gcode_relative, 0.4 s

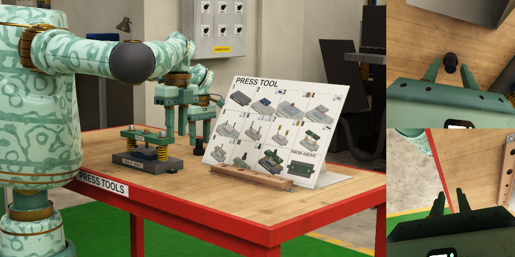R 380 -248 158, -2 0 -100, 87 50 -2, 29. L 540 163 47, -1 0 -100, -86 -51 0, 50. Base. Camera 87 -1723 439, 22 96 -18, 97 -22 0

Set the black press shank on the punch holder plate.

T2 G91 G1 X0.0 Y0.0 Z-7.0
